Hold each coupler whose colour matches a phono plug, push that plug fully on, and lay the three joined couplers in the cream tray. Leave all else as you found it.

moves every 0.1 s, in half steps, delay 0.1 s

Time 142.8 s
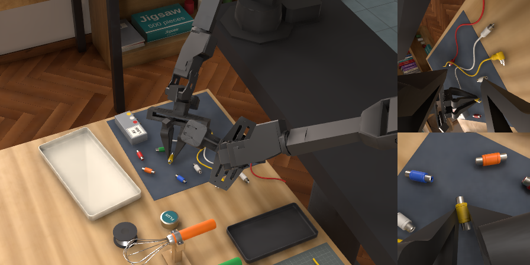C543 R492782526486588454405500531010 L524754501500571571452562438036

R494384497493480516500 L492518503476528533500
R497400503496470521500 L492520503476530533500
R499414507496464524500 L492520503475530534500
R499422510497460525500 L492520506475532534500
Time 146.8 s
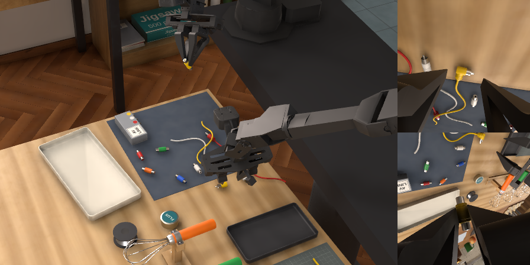C543 R500731550486574434573463443010 L524772500489594533404499472036

R504460513494482523500
R503466508494490514500
hold
hold
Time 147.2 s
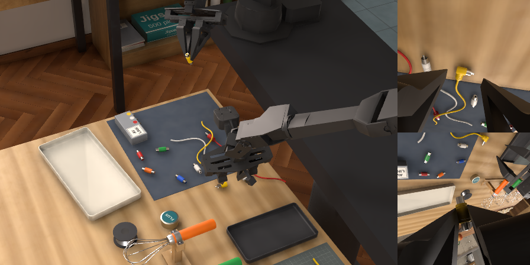C543 R501728551485572432584473453010 L524772500489594533404499472036

hold
L492492511503500503488
L486492520504500504500
L482498530506498506500
L479504538
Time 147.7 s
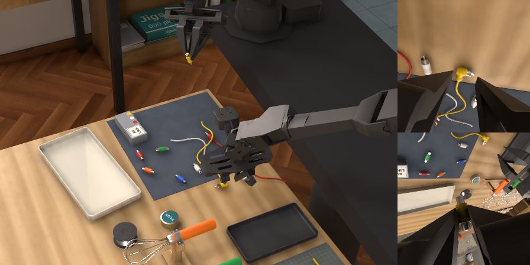C543 R501728551485572432584473453010 L524772500490594533404500472024

L478512545507498504500
L479518550507498504500
L479518550509498506500
L482516547507496507500
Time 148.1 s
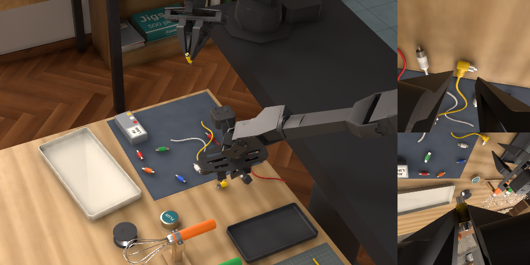C543 R501728552485572432584473453010 L522775505489593535404499471024

L483510540
L485504533506498506500
hold
hold
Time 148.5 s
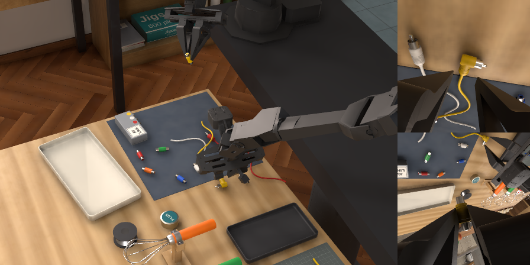C543 R501728552485572432584473453010 L521780510487592537405499470024

hold
hold
L490496504503500503500
L493504499503500503491
L493510499506500503500
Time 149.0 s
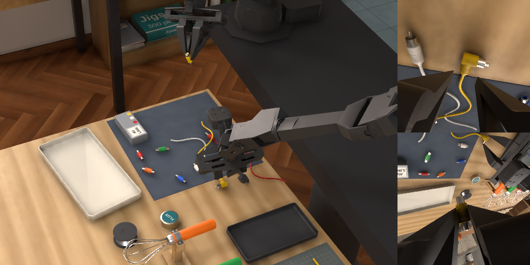C543 R501728552485572432584473453010 L521780511487592537405499470024

hold
L490486499506500506500
L487464501506500508500
L487460499
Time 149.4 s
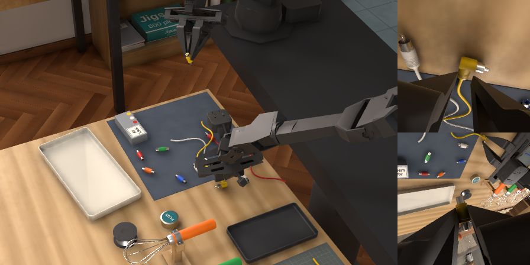C543 R501728552485572432584473453010 L520782511487591539405499470015

L489462500506498508500
L489476506504498507500
L489490511503498506500
L487494513
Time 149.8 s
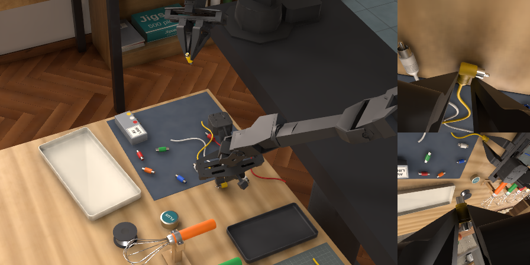C543 R501728552485572432584473453010 L520783510487591539405499470015

L490494513
L492492511503500503500
L490488510503500503485
hold
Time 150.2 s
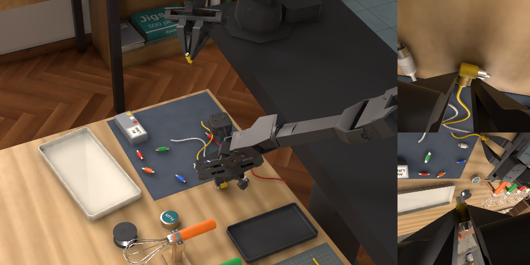C543 R501728552485572432584473453010 L520784511486591539405498470015

hold
hold
hold
hold
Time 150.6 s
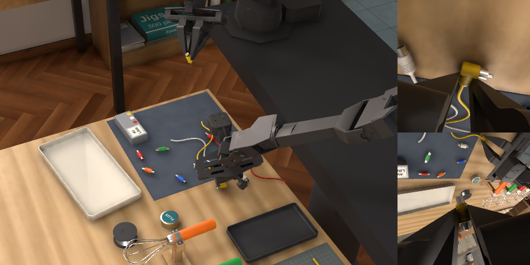C543 R501728552485572432584473453010 L520784511486591540405498470011

L486454511504500507500
L482422516506502508500
L480390520507502510500
L480358526
L479328538
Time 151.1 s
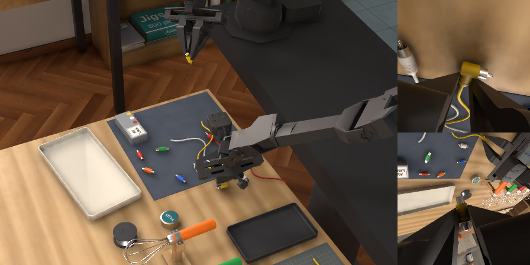C543 R501728552485572432584473453010 L521783511488591539405500470011

L483314551
L487308561
L490306567
L495304571509504514500
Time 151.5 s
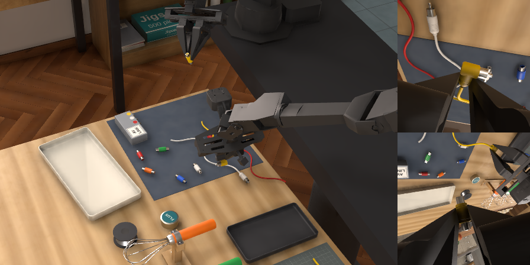C543 R501728552485572432584473453010 L520767515487591540405500470011

L496306575510504516500
L499326578511502514500
L500350576511500511500
L500372565514492506500
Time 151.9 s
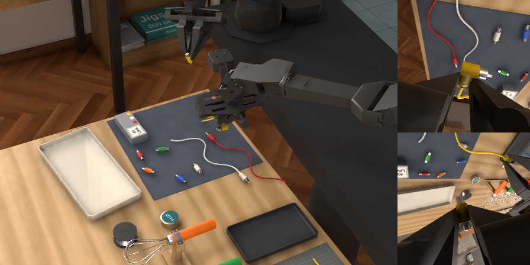C543 R501728552485572432584473453010 L520747525486590541404499471011

L499392547514486500500
L497410517518474493500
L496418493521466487500
L491426480523460483500
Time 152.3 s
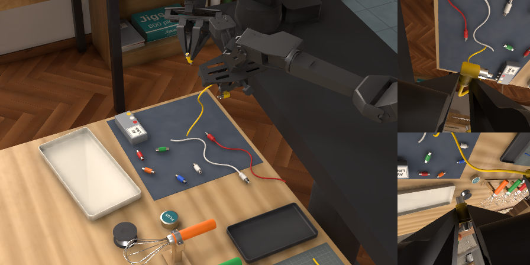C543 R501728552485572432584473453010 L520732533484588545407501464011

L489424472523458483500
L489420469523458483500
L491422469524458482500
L493424467524458482500
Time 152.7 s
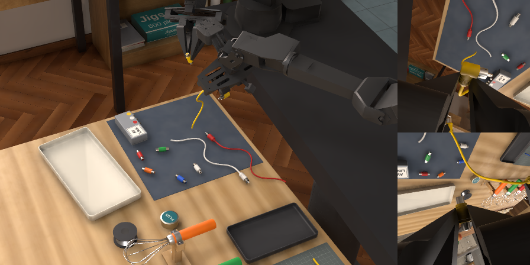C543 R501728552485572432584473453010 L519731531485587548416515447011

L491426469523458480500
L490426470523458480500
L491426472521460482500
L496430479518470490500
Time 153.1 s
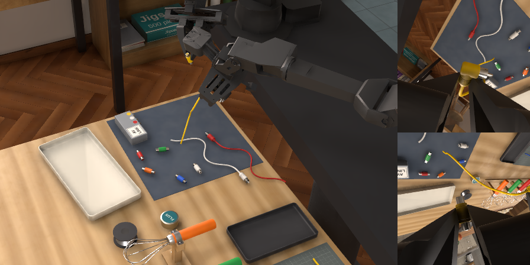C543 R501728552485572432584473453010 L517729526487584552437533430011

hold
L501436493510492504500
hold
hold
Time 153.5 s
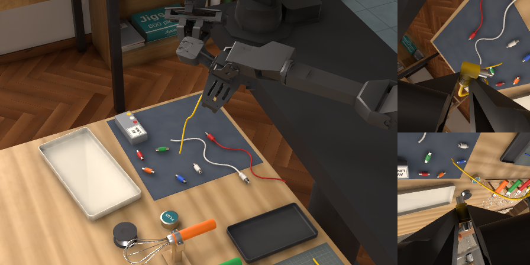C543 R501728552485572432584473453010 L516728523488583554449542425011

hold
hold
hold
L499434490513486501500
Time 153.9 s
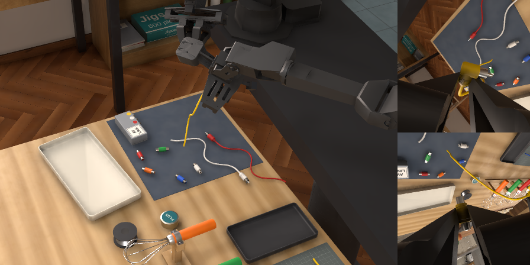C543 R501728552485572432584473453010 L516728523488583554450542424011

L494432483517474491500
R503480492496494507500 L491430475520464483500
R504482482497488508500 L490430470521460482500
R507480470499480516500 L494430469521460479500
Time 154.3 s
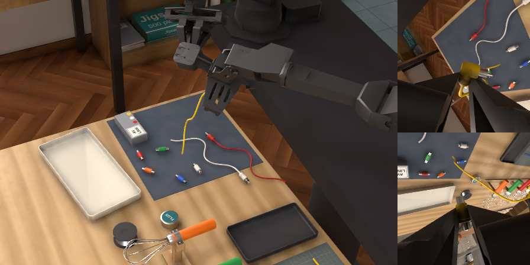C543 R501728552485572432585474454010 L516728522488582556461548421011

R508474460499472521500 L496432470521460479500
R511472452499466527500 L493432470521458479500
R511468449499462530500 L493432470521460479500
R513468445497460531500 L491432469521460479500
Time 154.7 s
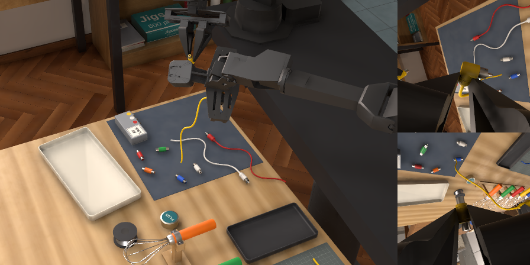C543 R502727548487571431592482465010 L515727518489580560488559420011

R513468445496460533500 L493432470521460479500
R514470443496460533500 L493432470521460479500
R514468443496460533500 L493432470523460477500
R515468445496460533500 L493432470523460477500
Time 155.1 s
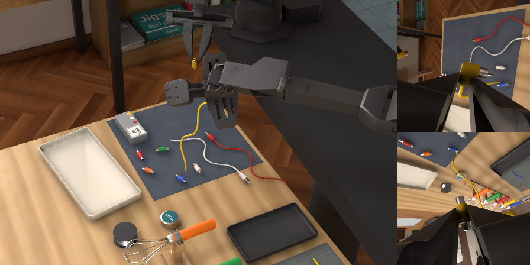C543 R504724542490570429598497483010 L513726514489577563513564424011

R515466445494460534500 L491434469521460476500
R514466443494462534500 L491434469520460477500
R514464443493462533500 L494436469520462477500
R515466445493462533500 L496436470520462477500
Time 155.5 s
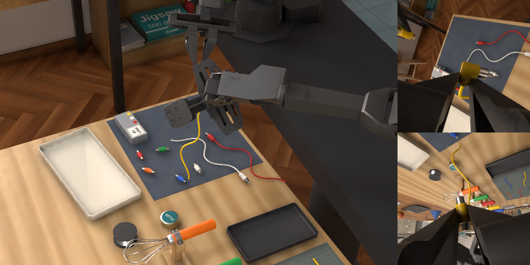C543 R507721533494568427598517507010 L512724509489573567543564437011

R515466445492462534500 L496436470523462477500
R515466445492462534500 L494436472521462476500
R515464445492462534500 L493438470521462476500
R515464445490464535500 L493438470521462476500
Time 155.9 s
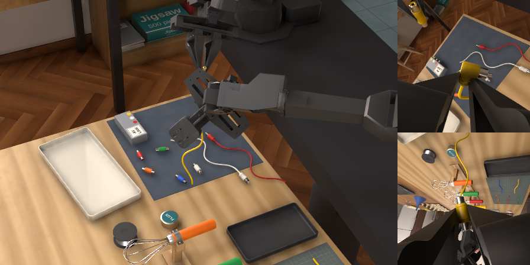C543 R509719526497566425590534527010 L511723505488570570566559453011

R515464445490464535500 L493438470521462476500
R517464446490464535500 L493436470521462476500
R515464445490464535500 L493436470523464474500
R517464446489464537500 L493436470523464474500
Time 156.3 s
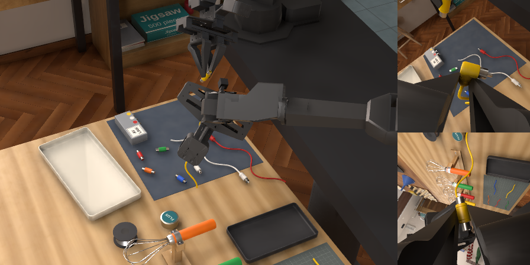C543 R511716519501563423575551542010 L509723501486566574584547473011

R517464446489466537500 L493440470523464474500
R517464446489466537500 L493442470521464473500
R518462445487466535500 L493442470521464473500
R517462446487466538500 L493442470521466473500
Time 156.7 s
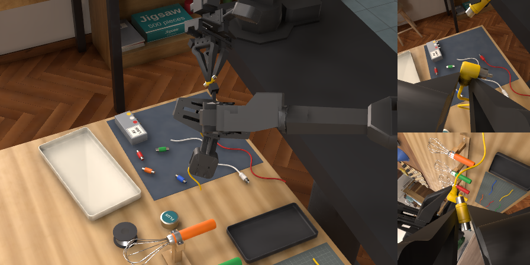C543 R513714512503561421557564552010 L508722497484563576594533492011

R515462445486466537500 L493442470523466474500
R515462448486468537500 L494442469523466474500
R515462450486470534500 L496444470523466474500
R513464459487476527500 L494442469523466474500
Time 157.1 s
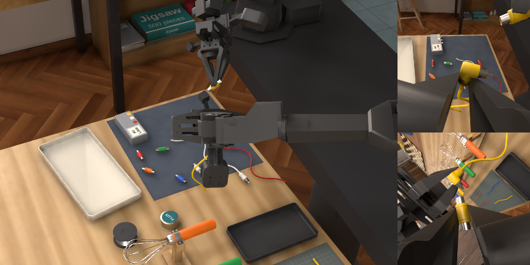C543 R515711504506558419530577557010 L506722493482558579598510515011

R510468467489482520500 L494442469523466472500
R507472479 L493442470523468472500
L494442472524468473500
L496444479523470474500
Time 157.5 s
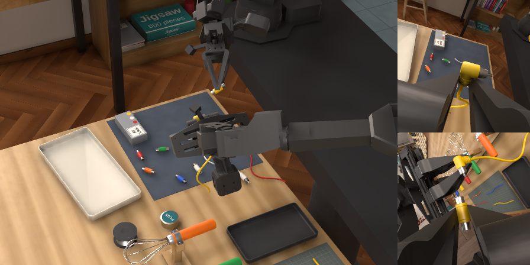C543 R516709499508556417513581557010 L504721488479554581594488533011

R504478493496498501500 L499444487520472477500
L503438508517478486500
L510432530513486493500
L521430544
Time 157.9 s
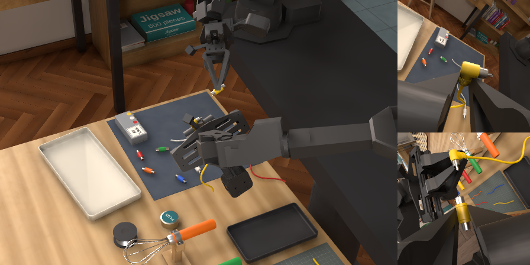C543 R516709498508556417513582556010 L503721486476551583584467544011

L530430547
L531432537
L527434524
L520438514504498510500
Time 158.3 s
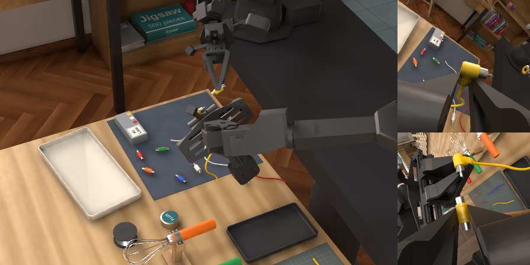C543 R516709498509556418512582557010 L506719492476550583581463545011

hold
R503478497
hold
hold
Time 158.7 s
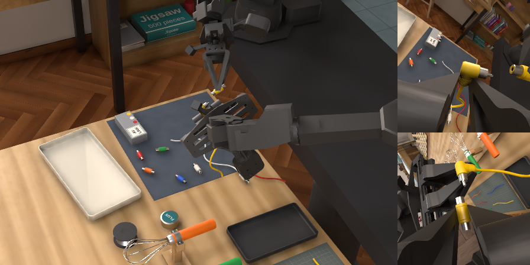C543 R516709498509556418512582557010 L507718493475549583581463546011

hold
hold
hold
hold
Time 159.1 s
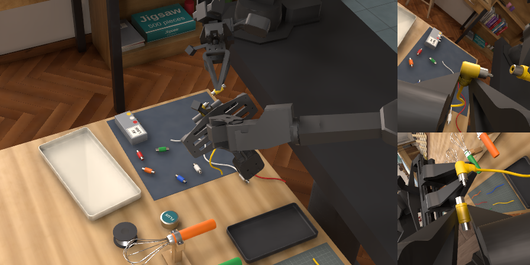C543 R516709498509556418512582557010 L507718493475549583581463546011

hold
hold
hold
hold
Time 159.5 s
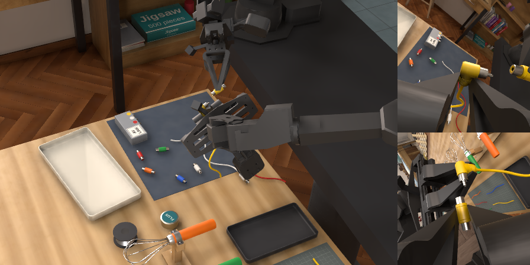C543 R516709498509556418512582557010 L507718493475549583581463546011

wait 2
R499482501497500500500 L504444507506500511500
R496486504497502500500 L501440510507502513500
R494488506499504499500 L501436513509502514500
R494490506 L503434514509504514500
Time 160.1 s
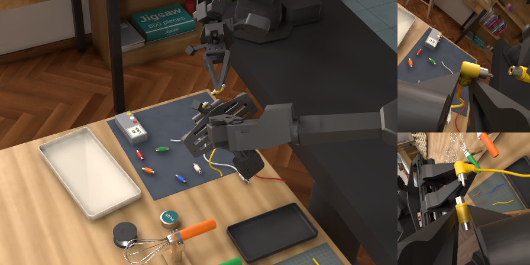C543 R516709498509556418512581557010 L507717493475549584581463546011

R494490506500504497500 L506436514510504513500
L507438513
L504442510509502511500
L504444507
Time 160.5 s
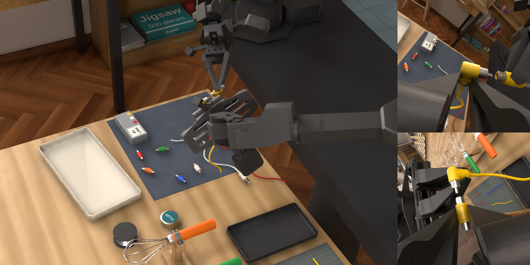C543 R516709499508557418514581557010 L508715495476546585582463543011

R497484503497502500500
hold
hold
hold
R503480500496500501500 L501454499501500510500
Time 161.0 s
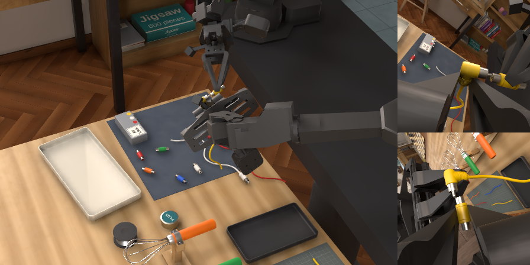C543 R516710499508557418515580558010 L508714495476545586582463543011

R504478499494500503500 L500456494500498511500
R506478497494498503500 L499456493
L499456493
L499456493501498510500
hold
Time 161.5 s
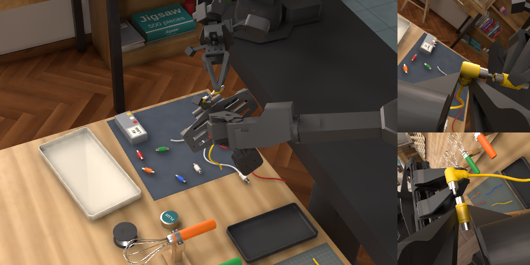C543 R516710499508557418514581558010 L507715495475545586583464543011

hold
L500454497
R504478499 L501454499
R503476497 L506456503501500510500
R501476496494500503500 L510456507501502510500
R497476497494502503500 L513454510503504508500
R493476499494504503500 L514452514
R490476499 L516450513506506508500
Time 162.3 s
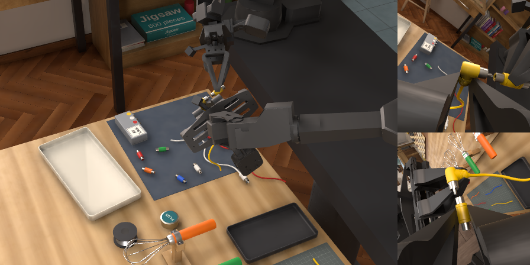C543 R516710499508557418513581557010 L507715495476546585583464543011

R492478500 L514450511
hold
L511450511
hold
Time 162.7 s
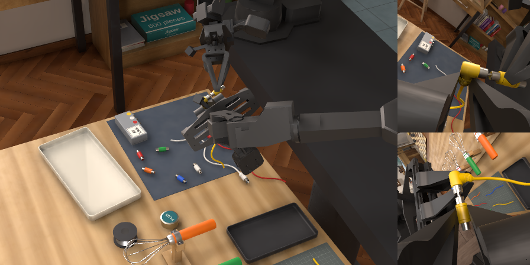C543 R516709498507557418514581557010 L508715496477545586583464541011

hold
R480482503496506501500 L516448516506504508500
R467486504497508503500 L523442525507508510500
R451494507497512503500 L533434538509512511500
R435502512499516504500 L543426551510516513500
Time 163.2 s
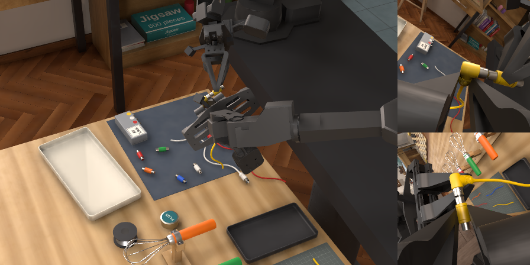C543 R515709498507557418514581557010 L509714496477545586583463541011

R421510514501518504500 L551420559511520514500
R411516519503518506500 L560414568513522516500
R410518520 L561414569513524516500
R414516519 L558414566511522514500
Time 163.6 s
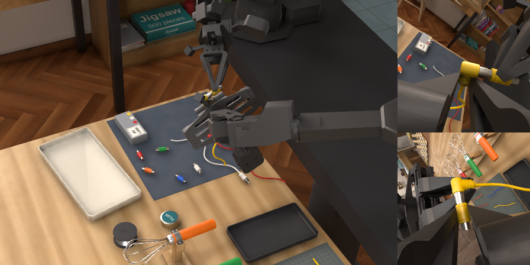C543 R515709498506556418516581557010 L509714497478544587584463540011

R431508516500512506500 L545424554510516513500
R452500511499510504500 L531434537506510511500
R469490509497506503500 L520442523504506510500
R484482504496504501500 L510450510503502508500
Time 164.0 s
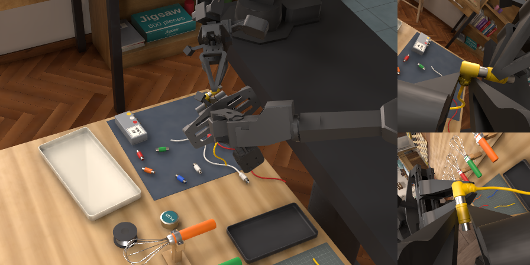C543 R514709499506557418515581557010 L509714497479544587584463539011

R497476503494500500500 L503456500503500508500
R507472501 L497460494500496508500
R510470501494498500500 L496462493
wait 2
L497460492500498508525
hold
